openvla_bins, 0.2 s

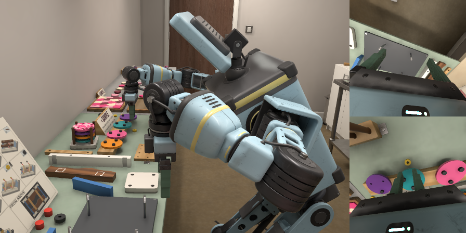R -208 -3 1645, -1 94 33, -5 33 -94, 25. L -27 152 809, -1 95 31, 10 31 -94, 110. Base. Camera 604, 2 -95 -32

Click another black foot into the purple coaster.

145 138 96 128 127 129 57 128 128 128 128 128 128 255 128 128 128
